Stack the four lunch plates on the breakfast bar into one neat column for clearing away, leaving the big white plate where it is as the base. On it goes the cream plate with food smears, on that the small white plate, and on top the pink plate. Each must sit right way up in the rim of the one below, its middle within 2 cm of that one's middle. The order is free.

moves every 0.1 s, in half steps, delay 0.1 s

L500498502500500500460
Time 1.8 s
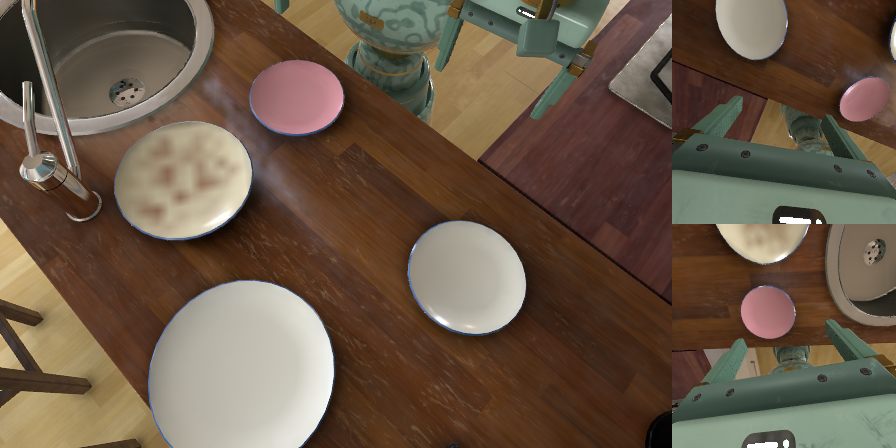C566 R472600378500600501415500553110e434552439 L545594334500600500415500553110e611560356

R500500502 L494504502500498504460
L482514501502496508460
L464528500505494514460
R500498500 L444540499507490522460
L432550499509486530500
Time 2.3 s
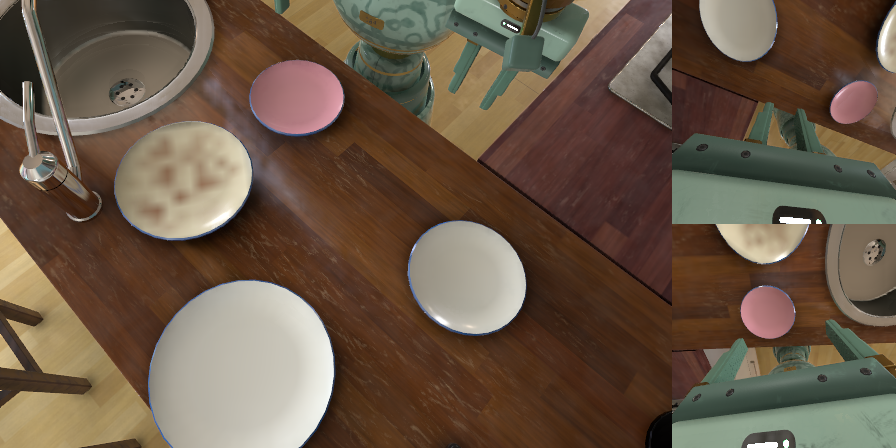C566 R472600378500600501415500553110e434552439 L539598334492600503414492550018e610563354

L428552501509486532500
L426552501509486532500
L424552501510484535500
L424554501510484535500
L426552499508486534500
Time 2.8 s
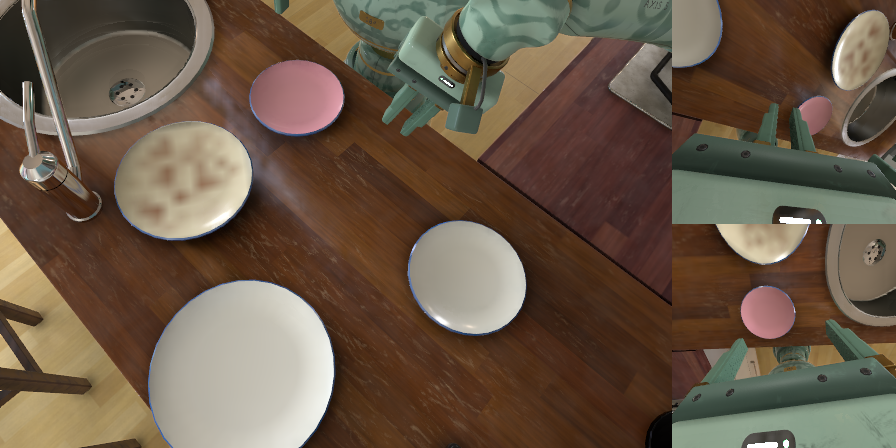C566 R472600378500600501415500553110e434552439 L519612334463593509415463536018e608575350

L424552499508486534500
L424550499509484532500
L426550499509484532500
L426550499508484534500
L426550499508484534500
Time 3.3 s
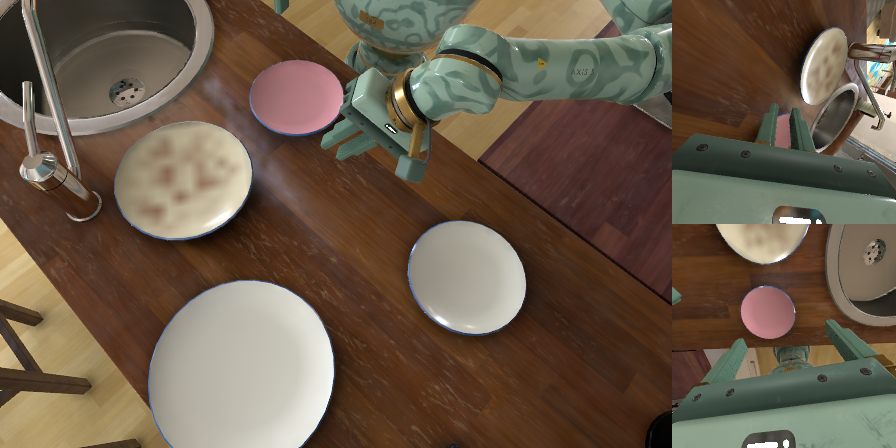C566 R472600378500600501415500553110e434552439 L499626334437577509426436520018e605589347

L426550497508484534500
L428548497509486532500
L432548497509486532500
L444538497507488526500
L460528498505490520500
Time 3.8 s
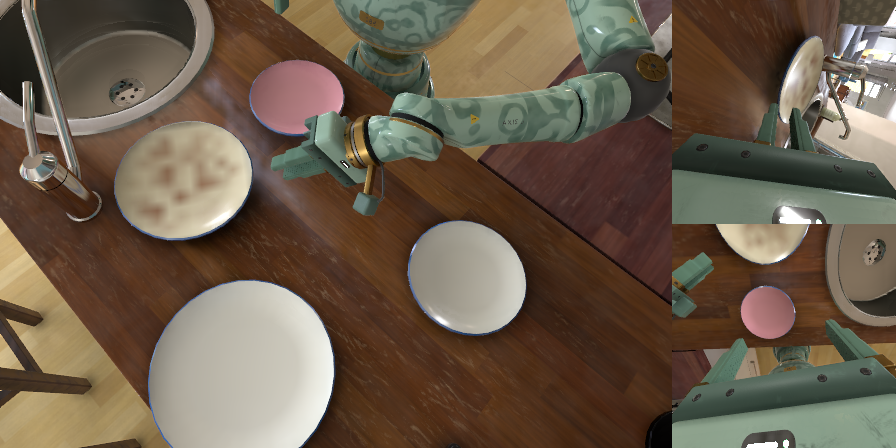C566 R472600378500600501415500553110e434552439 L480639333416555506446416505018e598604347

L476514501501494512500
hold
L500500500
hold
hold
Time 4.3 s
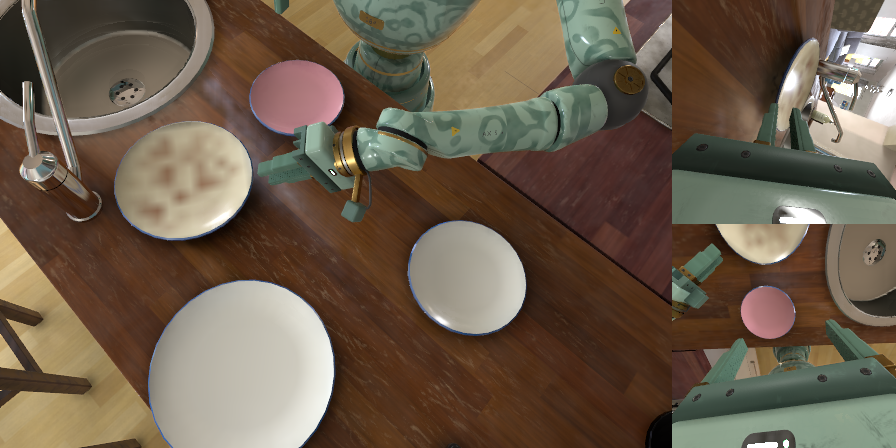C566 R472600378500600501415500553110e434552439 L476642333413549503452413502018e595610347

L496506502
L492520504
L484528505e482510501
L476530505e474510501
L470522505
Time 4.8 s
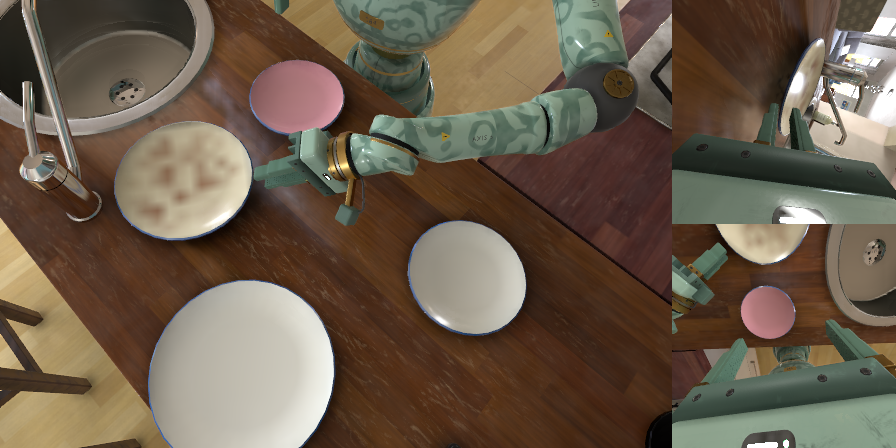C566 R472600378500600501415500553110e434552439 L474647333413549503452413502018e593611348

L468512503
L468504503
L472502503
L480502501
hold
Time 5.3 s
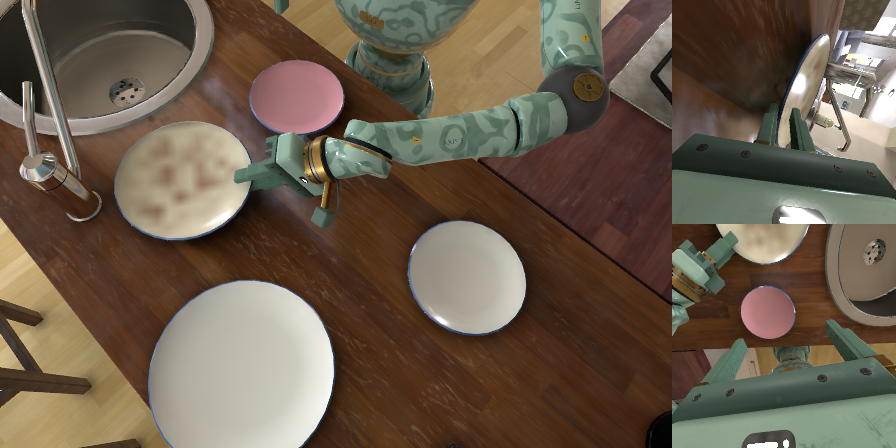C566 R472600378500600501415500553110e434552439 L465650334413548503452413502018e584613348

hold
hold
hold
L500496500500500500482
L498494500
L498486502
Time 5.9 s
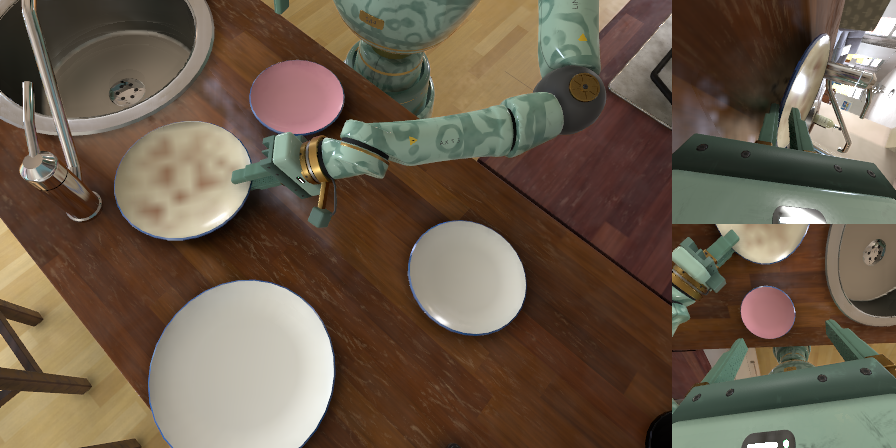C566 R472600378500600501415500553110e434552439 L465650334413549503452413502004e583613348

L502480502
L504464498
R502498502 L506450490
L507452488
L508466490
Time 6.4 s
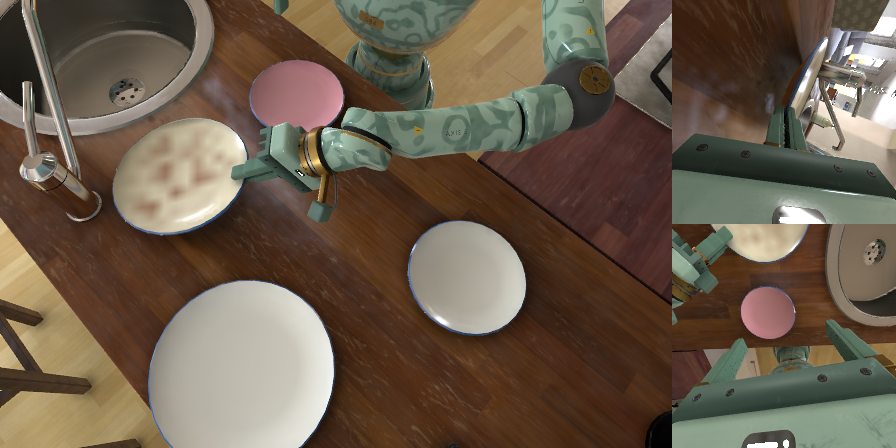C566 R472600378500600501415500553110e434552439 L465642333413550503450413502006e583609347

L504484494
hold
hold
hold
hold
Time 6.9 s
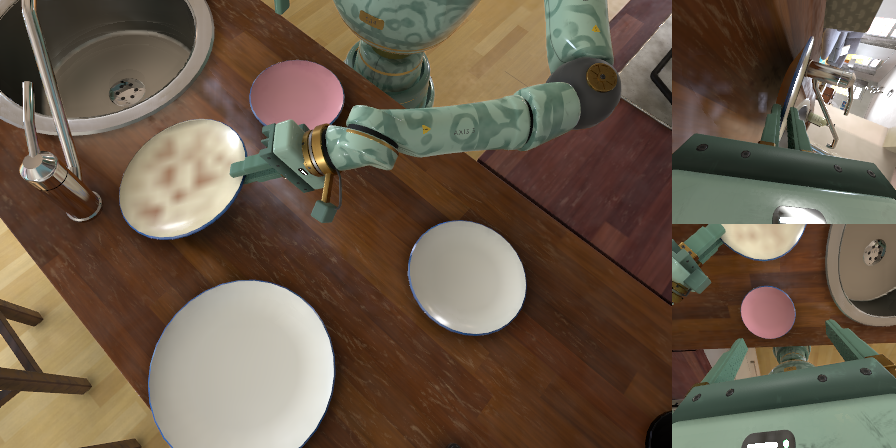C566 R472600378500600501415500553110e434552439 L466639331413549503451413502012e584608346

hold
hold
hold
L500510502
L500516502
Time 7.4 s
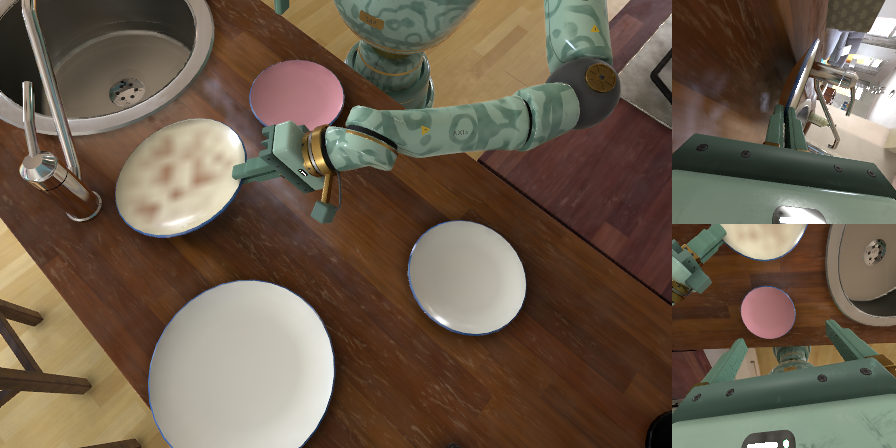C566 R472600378500600501415500553110e434552439 L466641331413550503450413502004e584609347

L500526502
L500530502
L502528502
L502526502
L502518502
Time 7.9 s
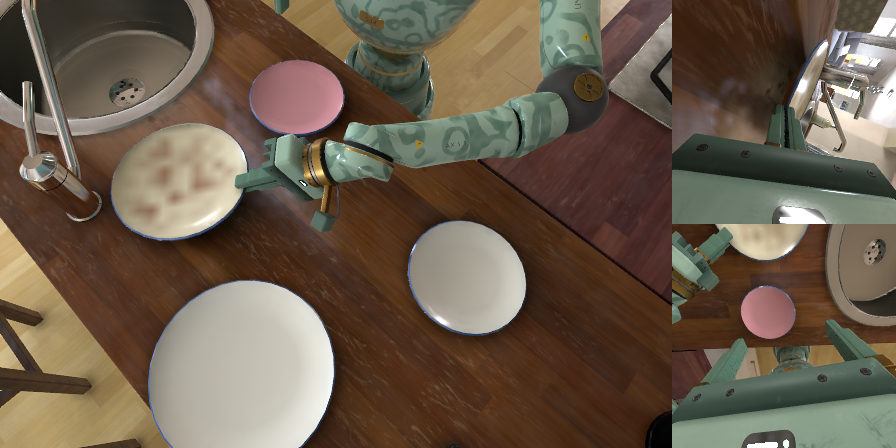C566 R472600378500600501415500553110e434552439 L466648331412548503452412501003e584613348

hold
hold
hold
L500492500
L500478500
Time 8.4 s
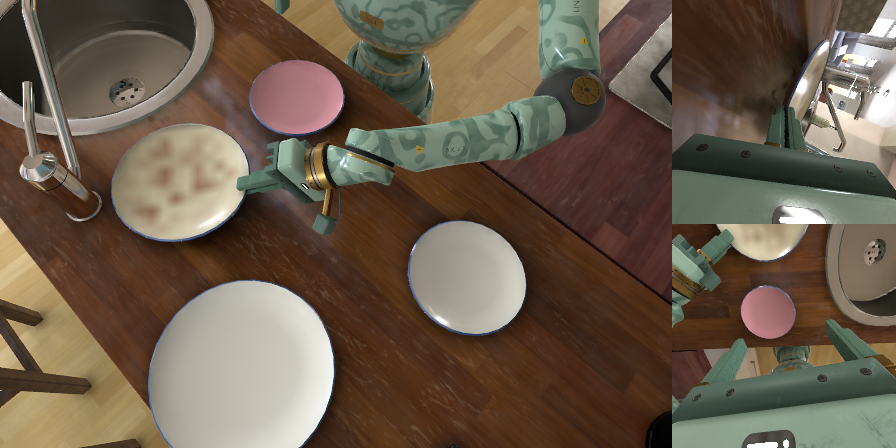C566 R472600378500600501415500553110e434552439 L466649332412547504453412501003e584615348

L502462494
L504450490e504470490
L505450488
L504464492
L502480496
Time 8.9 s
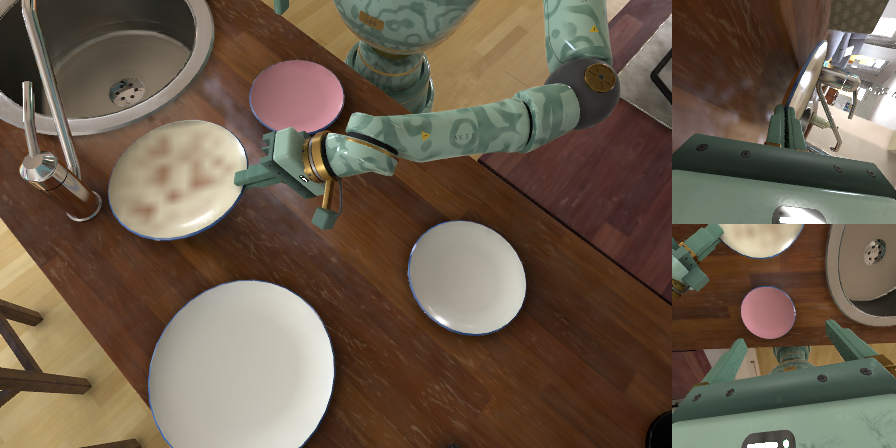C566 R472600378500600501415500553110e434552439 L467641329414551503449414502003e584608346

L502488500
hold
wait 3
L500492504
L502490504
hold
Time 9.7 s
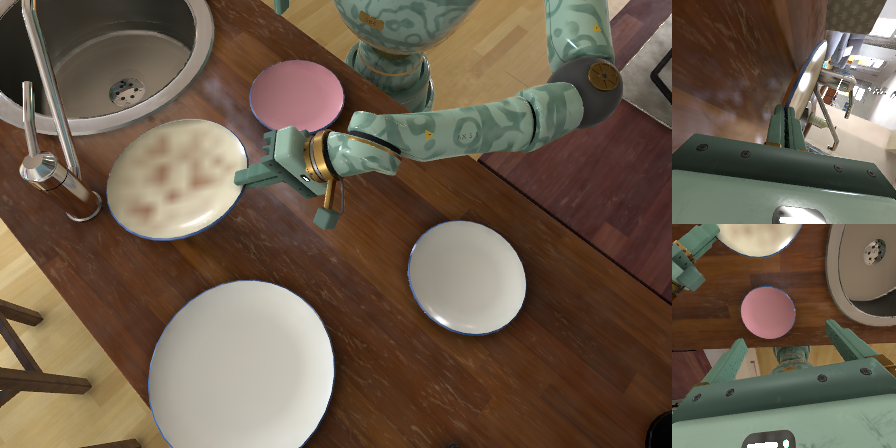C566 R472600378500600501415500553110e434552439 L467639329414551503449414502003e585607346

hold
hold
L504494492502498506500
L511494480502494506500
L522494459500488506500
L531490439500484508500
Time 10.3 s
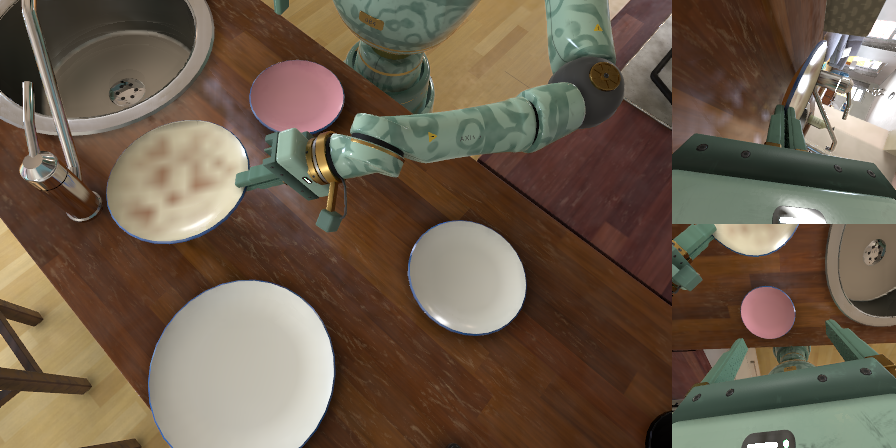C566 R472600378500600501415500553110e434552439 L469639326414550501450414500003e586607346

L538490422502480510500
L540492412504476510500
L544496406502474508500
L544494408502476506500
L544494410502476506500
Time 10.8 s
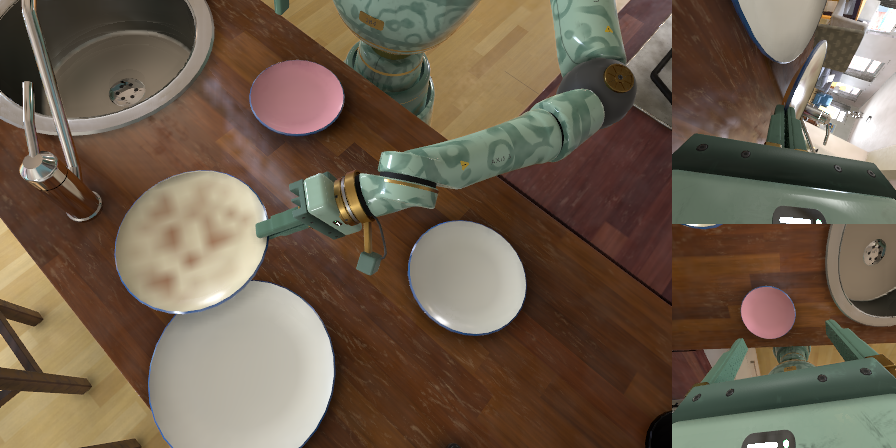C566 R472600378500600501415500553110e434552439 L479639302414548483454412489003e590608346

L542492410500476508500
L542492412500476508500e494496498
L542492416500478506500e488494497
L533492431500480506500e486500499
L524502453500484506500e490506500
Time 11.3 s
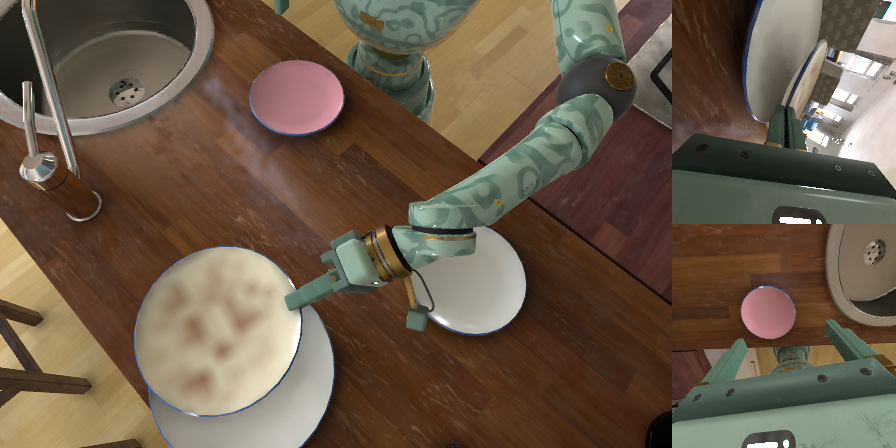C566 R472600378500600501415500553110e434552439 L490639278419547466459412477003e587607346

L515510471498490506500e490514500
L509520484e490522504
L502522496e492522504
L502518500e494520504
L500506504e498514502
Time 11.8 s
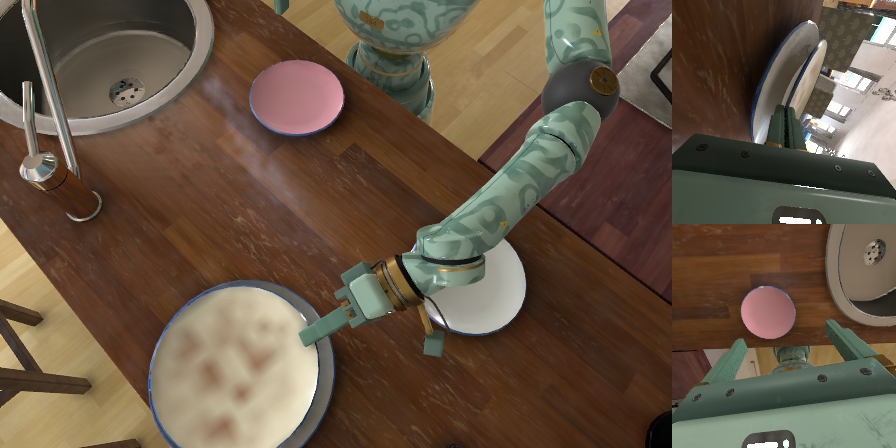C566 R472601378500600501415500553110e434552439 L493644271421547461461412475003e584610347

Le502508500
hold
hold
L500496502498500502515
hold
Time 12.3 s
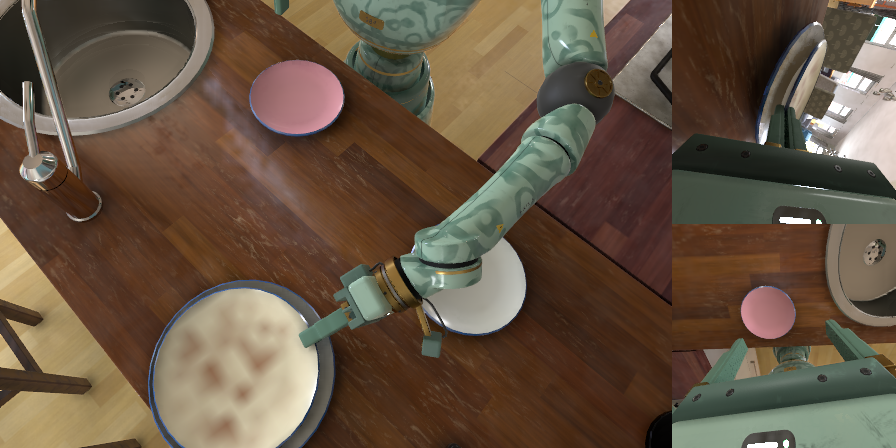C566 R472600378500600501415500553110e434552439 L493646271421547461460412475003e584611347

hold
hold
L502498502500500500500
L502498502504500492500
L500500502509500484500
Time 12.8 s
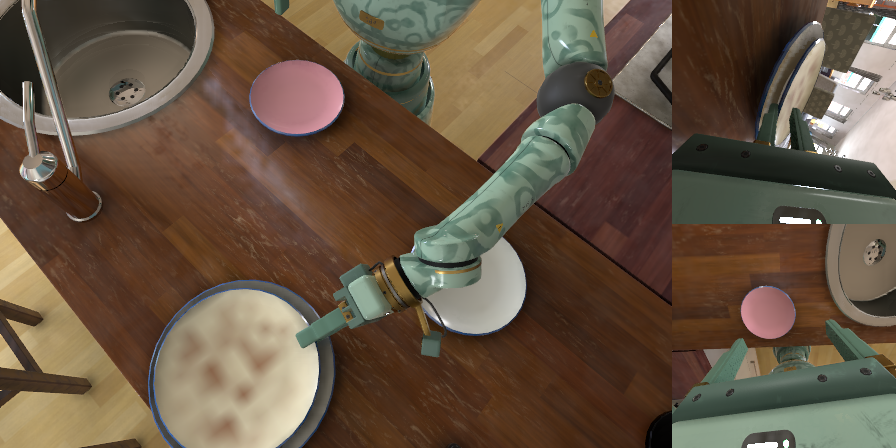C566 R472600378500600501415500553110e434552439 L493645271422549461459413474018e583610347

L500500502513500477500
L502502502515500471500
L506500502515500469500
L508496504515500469500
L512492507515500469500
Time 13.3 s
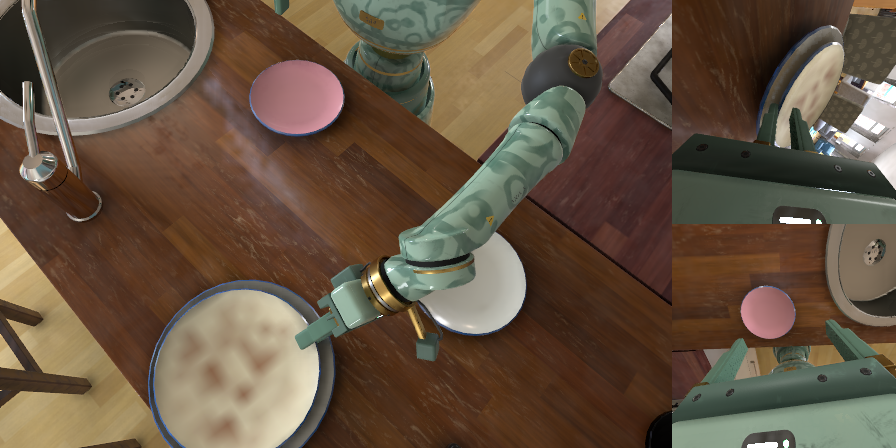C566 R472600378500600501415500553110e434552439 L493646271435569469440428464018e575603346

L518488511513500471500
L525478515509500480500
L533468518
L533468516
L525472513
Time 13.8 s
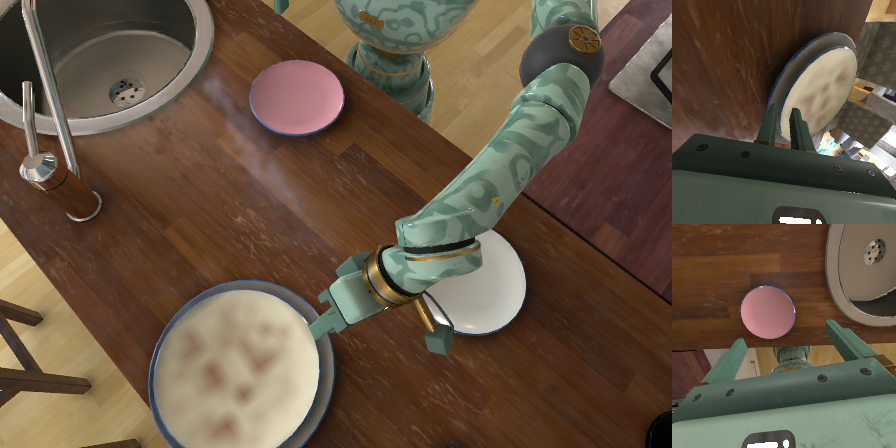C566 R472600378500600501415500553110e434552439 L499641274448582475429442459018e571595346

L510484508
L502494504
hold
hold
hold
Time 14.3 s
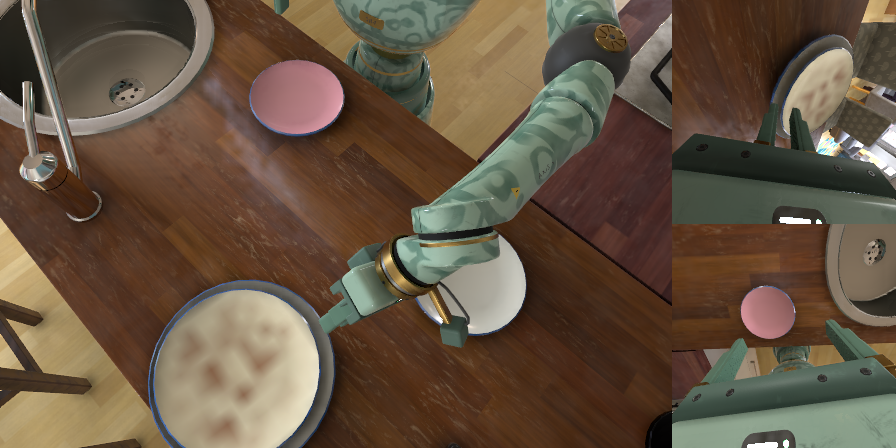C566 R472600378500600501415500553110e434552439 L502638276448582475429442459018e577594345

hold
L500500500
L500502500
hold
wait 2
L514500507498500502500
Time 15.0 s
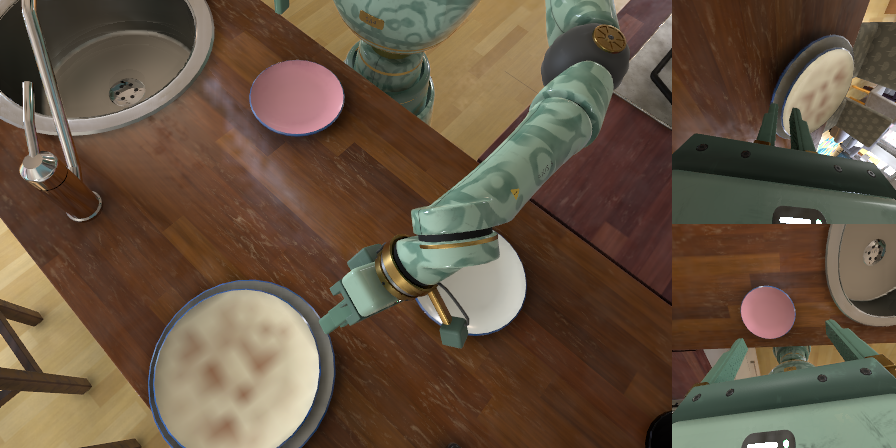C566 R472600378500600501415500553110e434552439 L501639276448582475429442459018e577594345

L531502513496500504500
L557502525496500508500
L576502535494500510500
L588504540493500512500e631504522
L592506542493502514500
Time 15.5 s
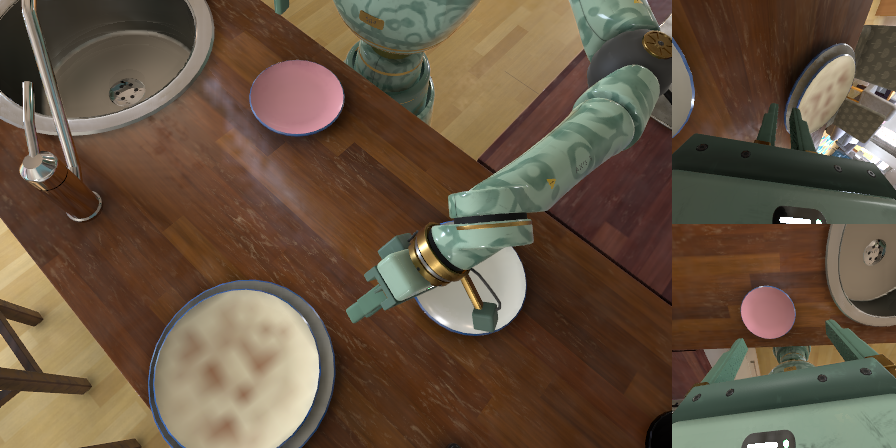C566 R472600378500600501415500553110e434552439 L512640280444578471432437461018e596596345

L592506542493502514500
L594504542491502512500
L594504542491502512500
L592504542493502514500
L594506542493500514500
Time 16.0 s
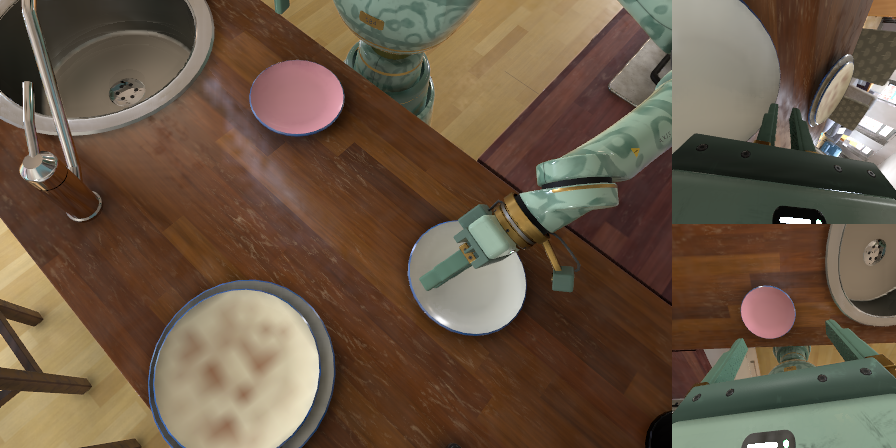C566 R472600378500600501415500553110e434552439 L540641292435567466441426468018e632597361

L594506542493500512500
L592504542493502512500
L592504542491502514500
L590504540491502514500
L584502538493502512500
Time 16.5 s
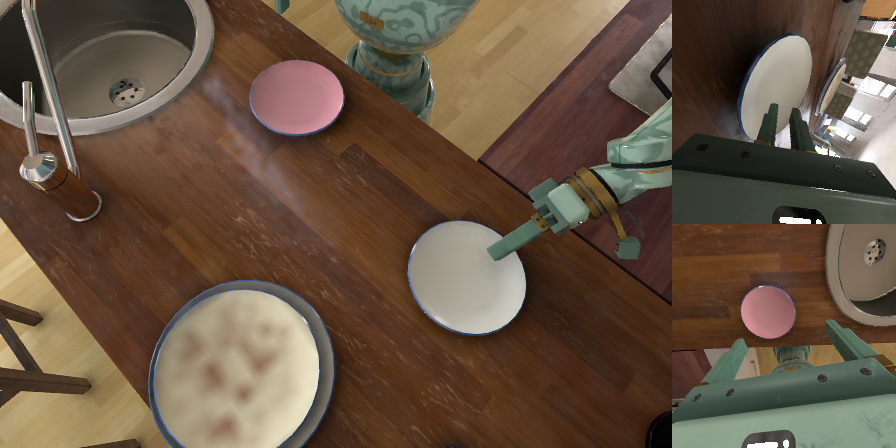C566 R472600378500600501415500553110e434552439 L565643303427557462450418473018e651590380

L563502529496502510500
L539500518496500506500
L520500509
hold
hold
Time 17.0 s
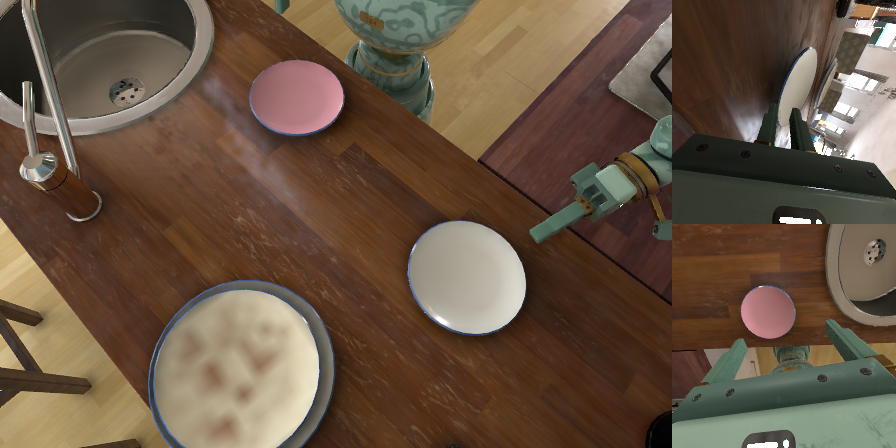C566 R472600378500600501415500553110e434552439 L577643308424551460455414476018e655588388

hold
L496510496
L490522492
L483528487
L477526485
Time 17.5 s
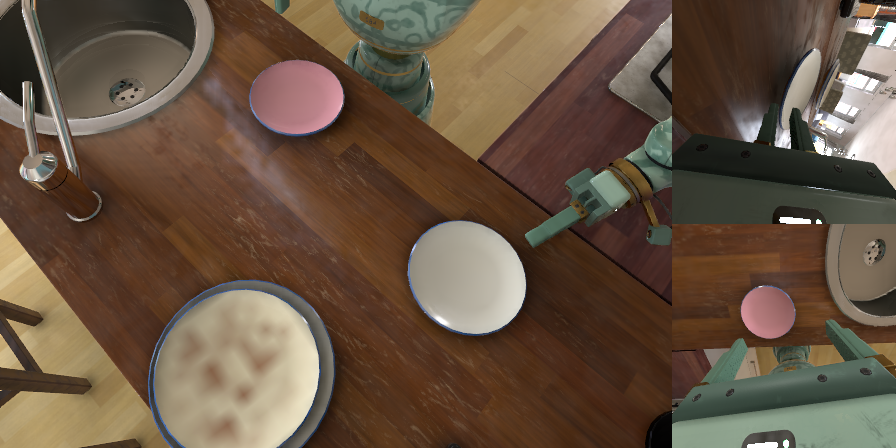C566 R472600378500600501415500553110e434552439 L575647307424551460454414476018e653590385

L473516487
L473508487500500500500
L475504487
L478504489
L488500493
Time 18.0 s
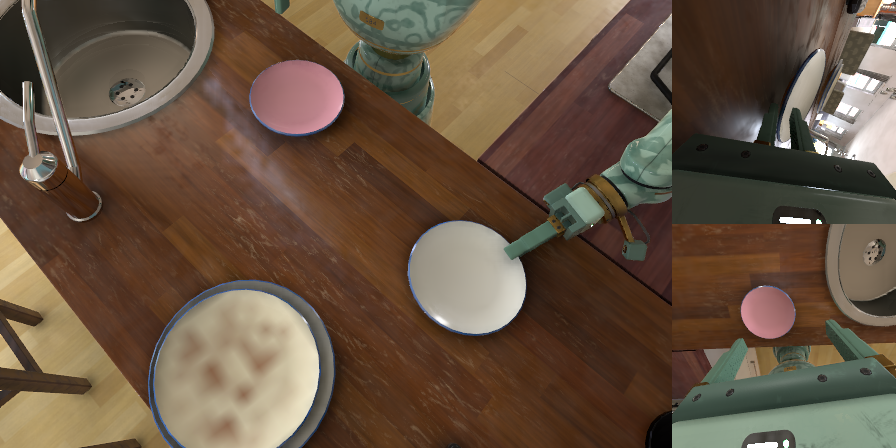C566 R472600378500600501415500553110e434552439 L568650303424551460454414476018e650592379

L496498500
hold
hold
L500498500500500500482
L500496498
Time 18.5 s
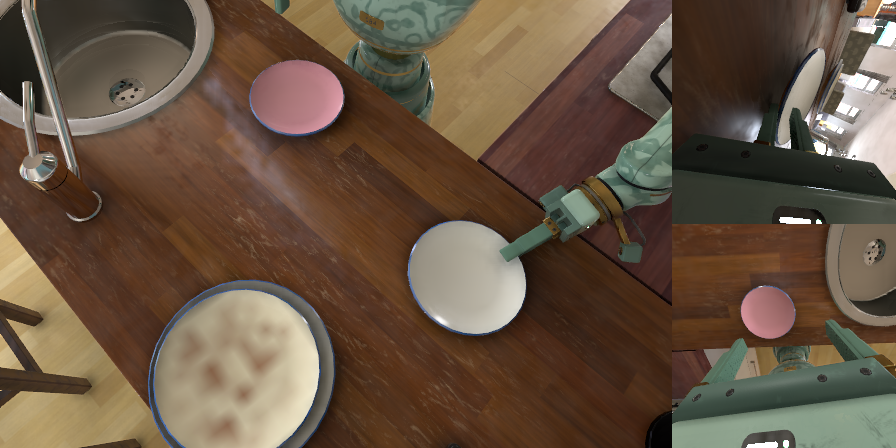C566 R472600378500600501415500553110e434552439 L568650303424551460455414476016e649593378

L500486500
L498474502
L494458500
L488448497
L484456497
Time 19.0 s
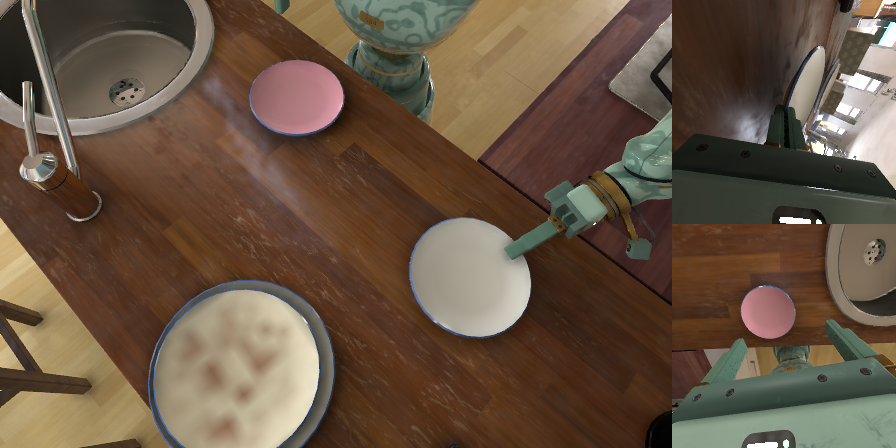C566 R472600378500600501415500553110e434552439 L567643302424552461454415476003e650591379

L486470497
L490482498
hold
hold
hold
L488496497
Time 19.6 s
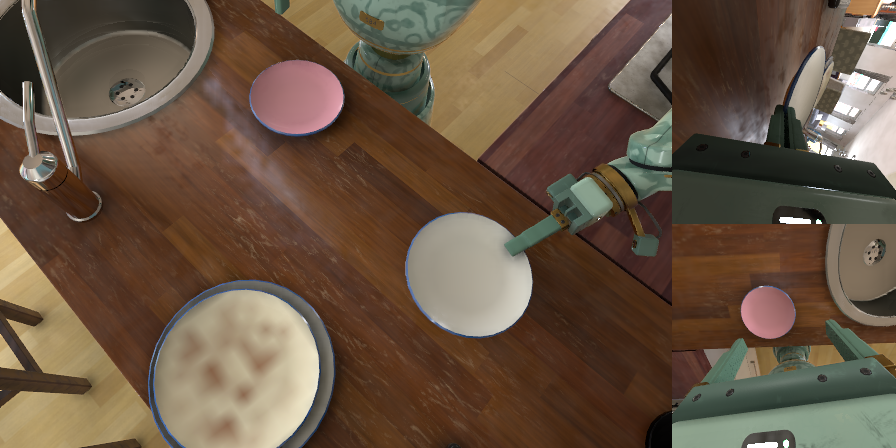C566 R472600378500600501415500553110e434552439 L565639302424552461454415476003e650591379

L474496493498498502500
L453496484
L433494477498496500500
L417494470498494500500e452514444
L407492470498494500500
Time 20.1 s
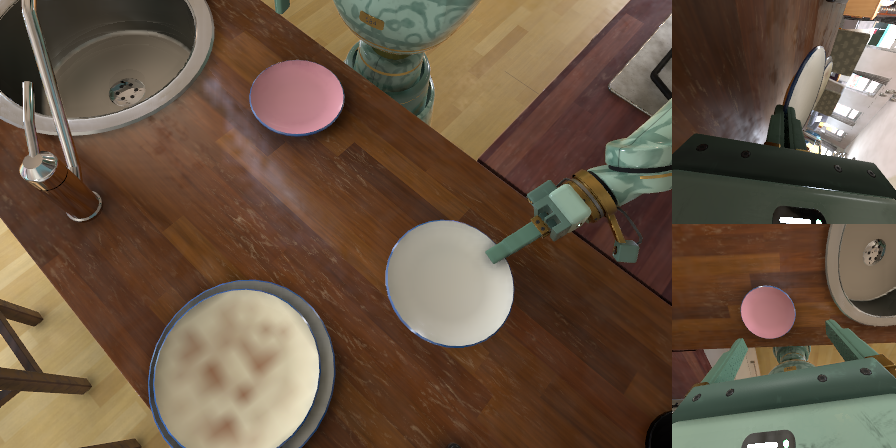C566 R472600378500600501415500553110e434552439 L553640297426552458454415475003e642595369

L403490468496494500500
L403494468496494500500
L403492468498494500500
L405494468498494500500
L405492468
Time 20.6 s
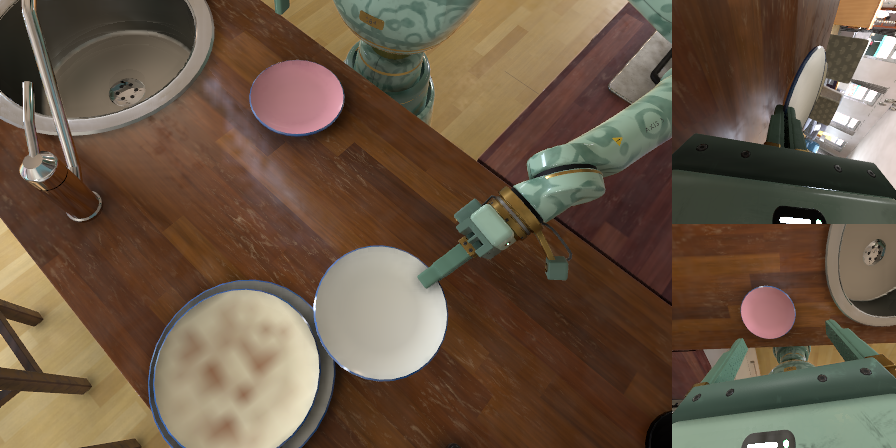C566 R472600378500600501415500553110e434552439 L530639289429553454454415473003e627597357

L405492468498496500500
L405492468496494500500
L405492468496494500500e401500470
L409494468498494500500
L413492470498494500500
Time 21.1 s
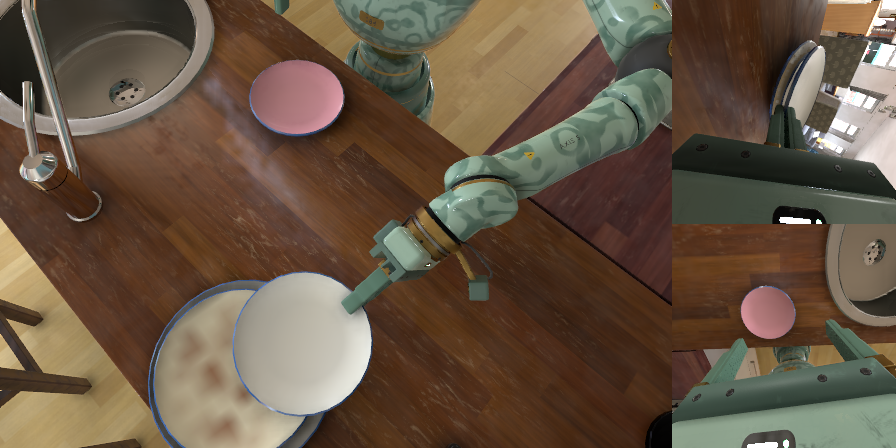C566 R472600378500600501415500553110e434552439 L504638280432554450454416472003e602598347

L429496477496494500500
L447498482
L467512486
L478522491
L490526496
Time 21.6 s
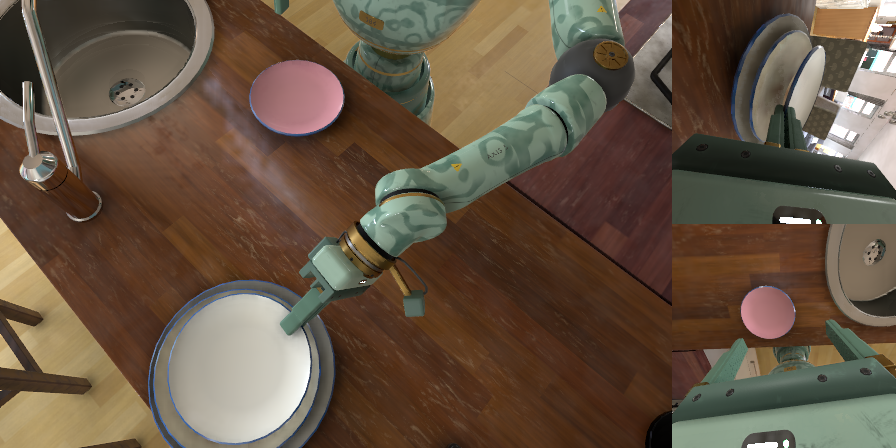C566 R472600378500600501415500553110e434552439 L487639274435554447454416471003e581600345

L498520500
L502510502
hold
hold
L500498500500500500515
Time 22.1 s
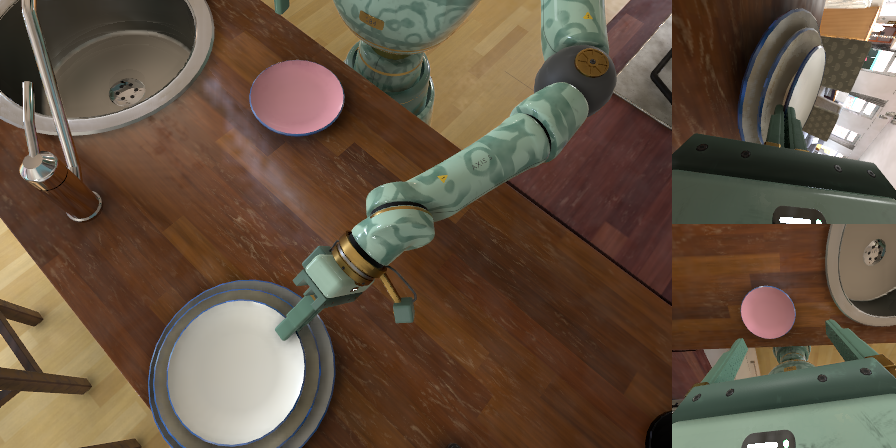C566 R472600378500600501415500553110e434552439 L485644273435554447454416471003e579602345

hold
hold
hold
L502498502500500498500
L500498502506500492500
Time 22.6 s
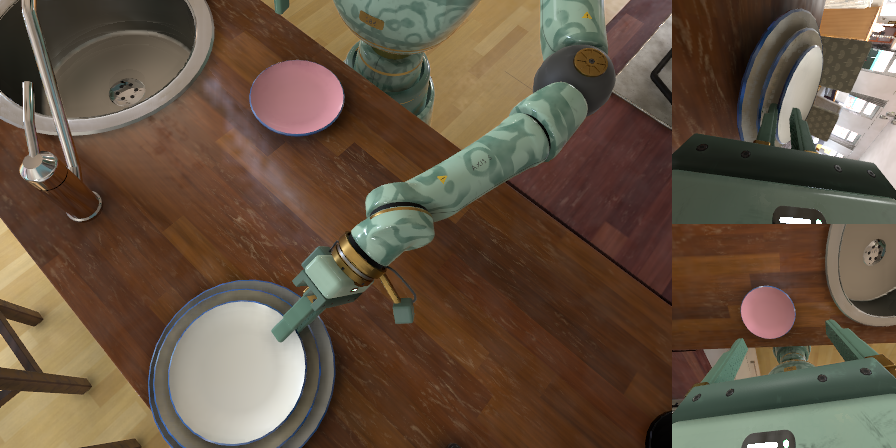C566 R472600378500600501415500553110e434552439 L485644273435555447453417471018e578602345

L500498504513500485500
L504496506519500479500
L506494510523500473500
L511492515523500471500
L517486519521500473500
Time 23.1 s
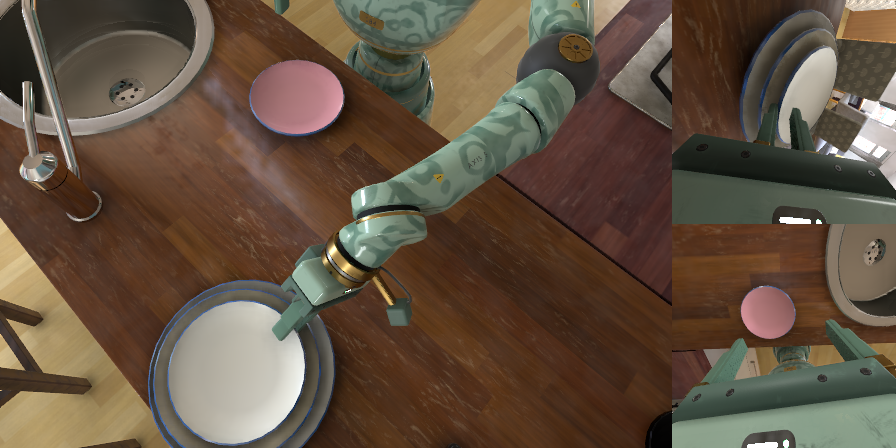C566 R472600378500600501415500553110e434552439 L486644275447573457440432459018e571598346

L525476521515500483500
L531468523e537470490
L531468521502500498500
L523472519
L510482510
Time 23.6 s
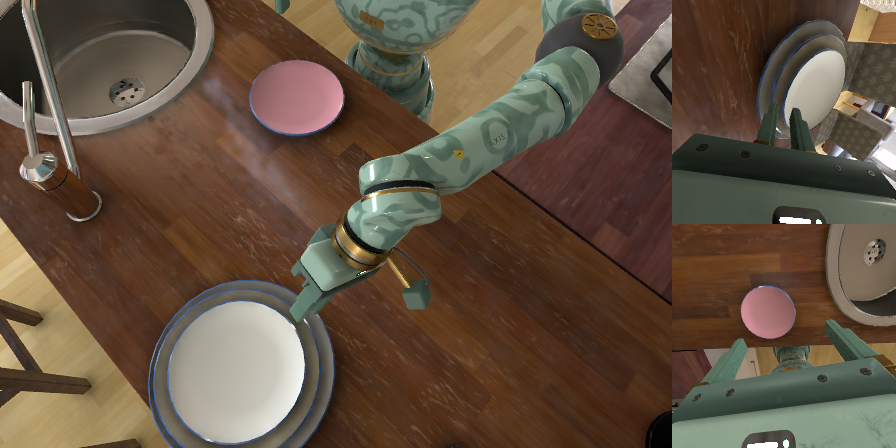C566 R472600378500600501415500553110e434552439 L493637280455581464433442454018e575590345

L504494504
hold
hold
L503500516500504502500
L504502536500510504500
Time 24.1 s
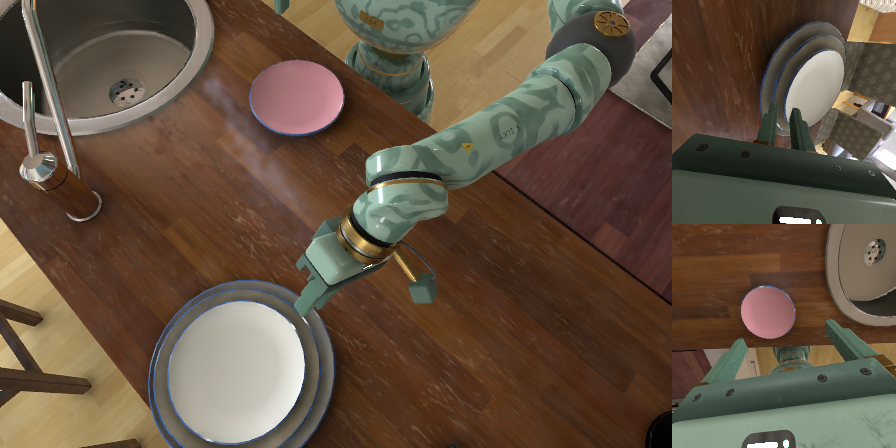C566 R472600378500600501415500553110e434552439 L494636281455582464433442454018e576590345

L511504561500520508500
L516506585499528512500
L522508601499532514500
L521510609499532516500
L519510611499534516500
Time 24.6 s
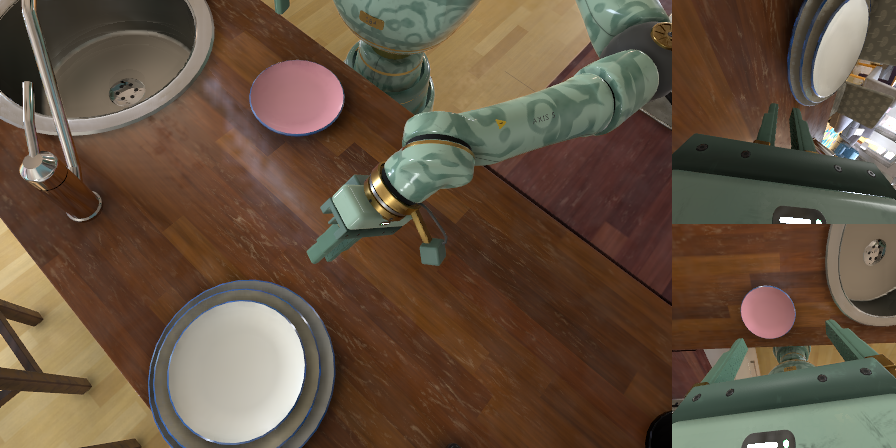C566 R472600378500600501415500553110e434552439 L498637301441576474430435470018e594593345

L519510611499534514500e573516519
L521510611501534514500e565512521
L523510613501536514500e561514523
L523510613499536514500e557518525
L521510613499534516500e551516524
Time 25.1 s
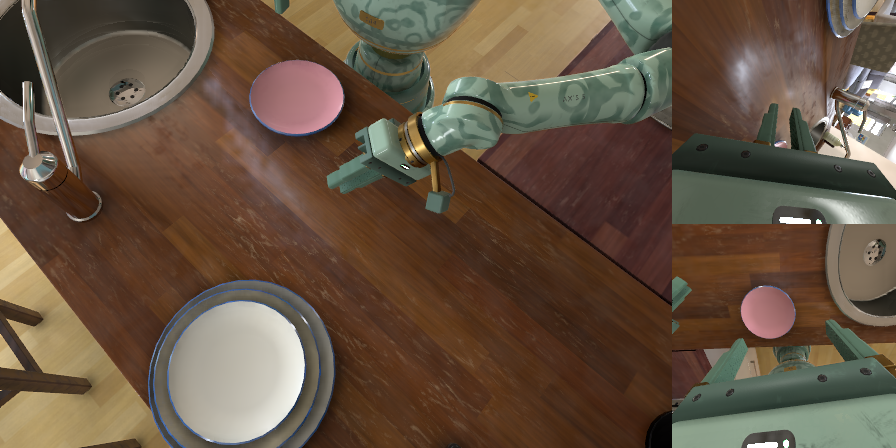C566 R472600378500600501415500553110e434552439 L504640331426567494434426492018e613597350

L521508611501534516500
L523510611501534514500
L523510609499534514500
L522508601499532514500
L517504577500524510500
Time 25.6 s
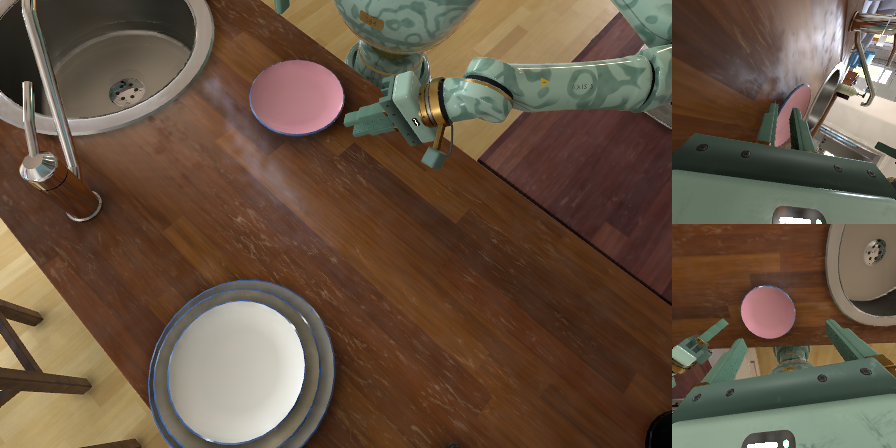C566 R472600378500600501415500553110e434552439 L510642360419556517445417511018e625601356

L510504550500516506500
L505502526
hold
L500500502502502500500
hold
